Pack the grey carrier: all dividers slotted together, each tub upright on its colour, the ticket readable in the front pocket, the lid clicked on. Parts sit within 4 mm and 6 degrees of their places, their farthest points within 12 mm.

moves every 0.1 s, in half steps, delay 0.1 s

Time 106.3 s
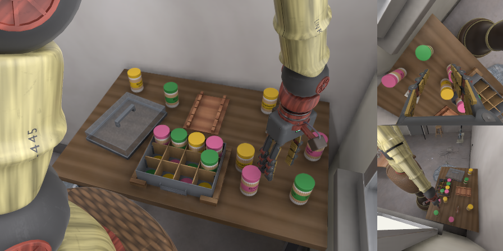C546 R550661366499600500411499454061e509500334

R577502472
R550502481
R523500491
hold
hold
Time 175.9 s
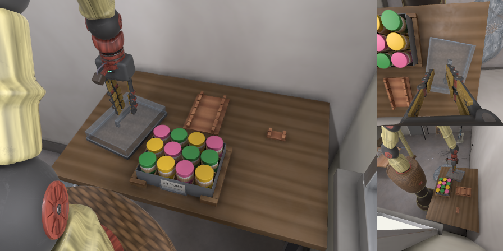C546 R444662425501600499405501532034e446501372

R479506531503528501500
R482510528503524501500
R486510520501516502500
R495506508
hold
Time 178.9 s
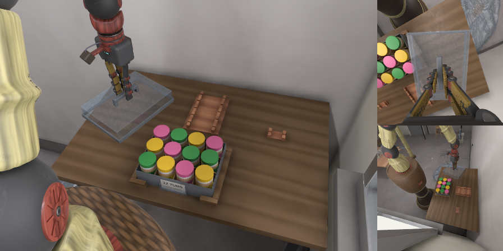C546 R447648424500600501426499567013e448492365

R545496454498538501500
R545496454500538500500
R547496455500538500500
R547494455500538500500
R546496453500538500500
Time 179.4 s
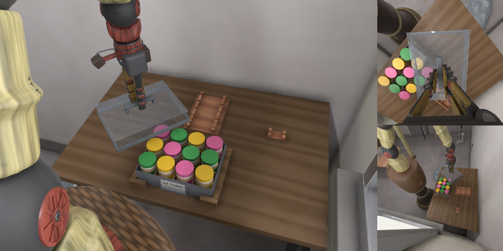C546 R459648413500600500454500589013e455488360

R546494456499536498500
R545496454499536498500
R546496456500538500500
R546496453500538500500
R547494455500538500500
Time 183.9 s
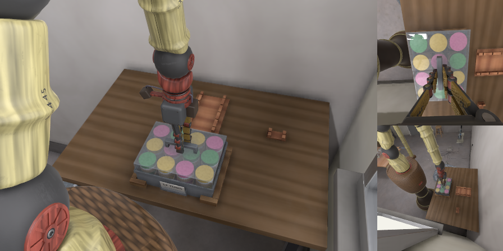C546 R487663387500600500530500595013e476494358

hold
hold
R501492497
R501494497500500500521
hold
hold
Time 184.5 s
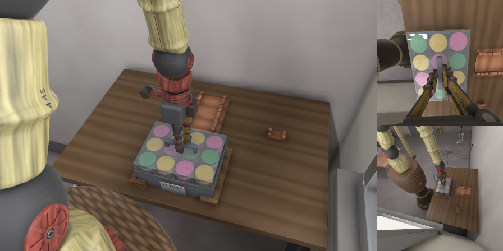C546 R487664387500600500530500596013e476494358

R501492497
hold
hold
hold
hold
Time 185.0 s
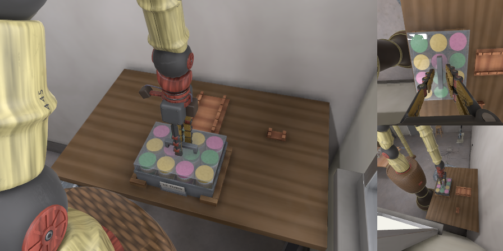C546 R487663387500600500530500595034e476493358

R500494496
R500482496
R500466496
R498442492
R494426483
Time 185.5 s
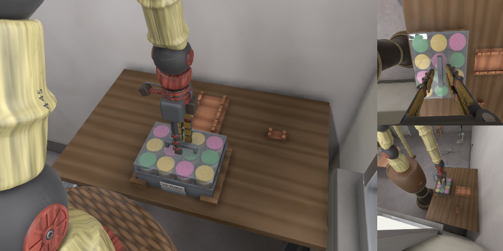C546 R487660387500600500530500595034e476491356

R487426459
R481440434
R476462419
R475480417
R478492434
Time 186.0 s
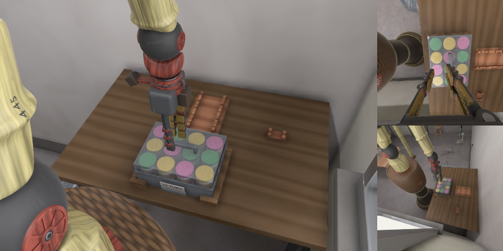C546 R483644375500600501530499596034e470477340

R487496456
R494498478
hold
hold
hold
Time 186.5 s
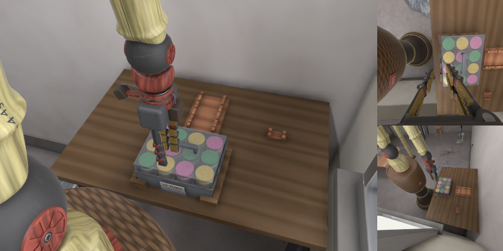C546 R479644365500600500530500595034e469475335

hold
hold
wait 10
R500498496500494500466
R500502493500488500500
R500506493499478498500
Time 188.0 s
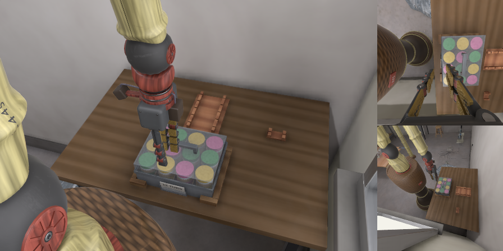C546 R479644365500600500527500596034e469475335

R501510490499470498500
R501512490499464498500
R500514488501462497500
R500514488502462499500
R500512488502462499500
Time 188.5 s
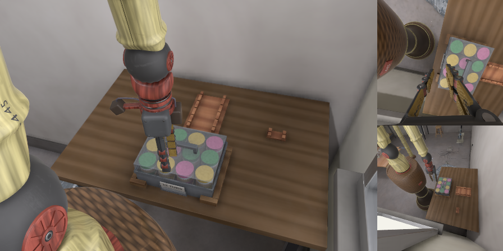C546 R479648363502600500498500600034e469477338

R501512490501462497500
R500512488499462498500
R498512489501462497500
R501514490502462499500
R500514488502462499500
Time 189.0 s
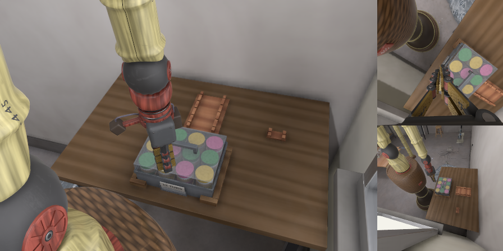C546 R479652361503600501463500593000e470480340

R500514488501464497500
R499512491501462497500
R500512488502462499500
R500512488502462499500
R501514490502462499500
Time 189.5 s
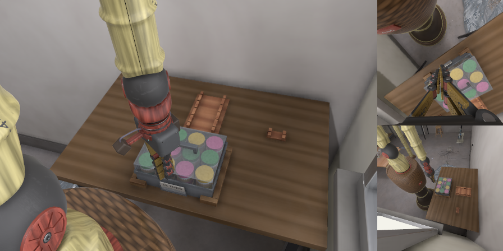C546 R479656359503600503434500575000e470484339

R501512490502462499500
R500512488502462499500
R498512489502462499500
R498514489502464499500
R499518491503466498500
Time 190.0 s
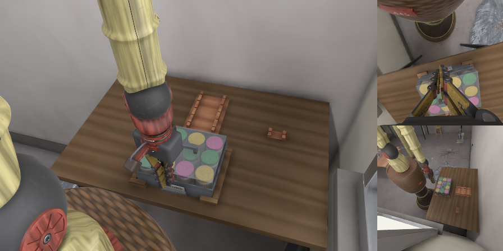C546 R479660357503600505412500548000e471488336

R500522493505470497500e503526498
R502534496508480498500e513534525
R506550501513488494500
R509564504516492492500e522564547
R507558503515496493500
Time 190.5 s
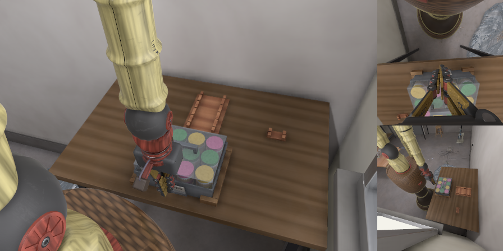C546 R479670357504599513405500531000e472495337

R502546503513498494500
R500538500511500495500
R499520498508500498500
hold
hold
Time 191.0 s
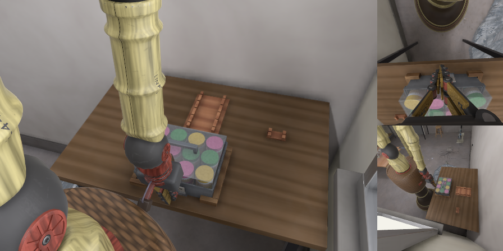C546 R480680358507597521405500530000e475508344

hold
R500498500
R502498503
R503496505
R503496505
R501496506
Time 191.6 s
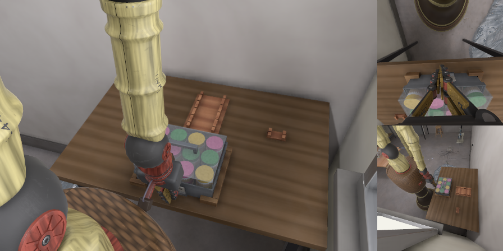C546 R480680359507597521405500530000e475508345

R501498506
R504498507
hold
hold
hold
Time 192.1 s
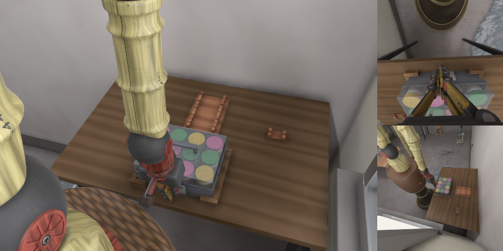C546 R481680360507597521405500530000e476508345

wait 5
R496494490
R495488484
R494470483495500503500
R497450488489500505500
R501428494484500505500
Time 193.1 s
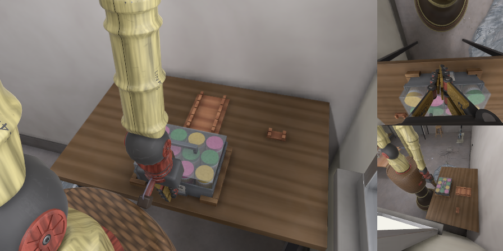C546 R480677358506598520405500530000e475505343

R501418497483500506500
R502424508484502505500
R508442516486502504500
R507462519
R506478517
